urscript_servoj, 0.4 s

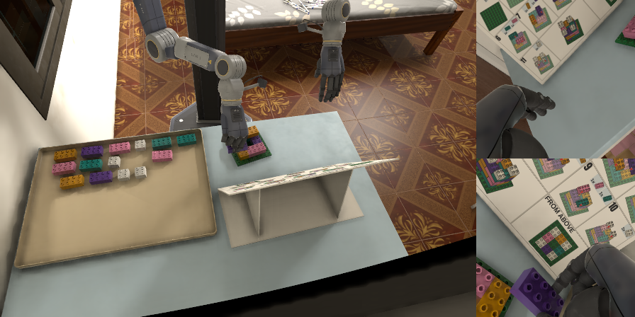R joints -34 36 -15 66 -19 -73 27, 526 105 92, 7 -20 -98, 95 32 0, 14, tips 18 26 124, 15 66 125, 6 44 63, -10 42 56, -22 41 51. L joints 106 101 -136 117 35 -11 51, 303 411 132, 0 0 -100, -100 0 0, 96, tips 15 12 123, 21 -106 124, 4 -106 125, -12 -107 122, -28 -104 102. Torso joints 610. Base. Camera 1063 81 836, -55 4 -84, 2 100 4
servoj([-0.5935, 0.6244, -0.2662, 1.1441, -0.3254, -1.2684, 0.4678]) # right
rq_move(218) # right
set_thumb([0.018, 0.026, 0.124]) # right
set_index([0.015, 0.066, 0.125]) # right
set_middle([0.006, 0.044, 0.063]) # right
set_ring([-0.010, 0.042, 0.056]) # right
set_little([-0.022, 0.041, 0.051]) # right
servoj([1.8556, 1.7649, -2.3758, 2.0489, 0.6081, -0.1873, 0.8949]) # left
rq_move(0) # left
set_thumb([0.015, 0.012, 0.123]) # left
set_index([0.021, -0.106, 0.124]) # left
set_middle([0.004, -0.106, 0.125]) # left
set_ring([-0.012, -0.107, 0.122]) # left
set_little([-0.028, -0.104, 0.102]) # left
set_torso([0.610])
set_base([0.000, 0.000, 0.0000])

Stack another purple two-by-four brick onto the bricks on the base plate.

servoj([-0.6711, 0.6646, -0.2847, 1.0658, -0.3288, -1.2493, 0.5365]) # right
rq_move(254) # right
set_thumb([0.018, 0.059, 0.111]) # right
set_index([0.021, 0.036, 0.112]) # right
set_middle([0.006, 0.045, 0.063]) # right
set_ring([-0.011, 0.042, 0.056]) # right
set_little([-0.022, 0.042, 0.051]) # right
servoj([1.8556, 1.7646, -2.3751, 2.0499, 0.6080, -0.1885, 0.8952]) # left
set_ring([-0.013, -0.107, 0.122]) # left
set_base([0.000, 0.000, 0.0004])
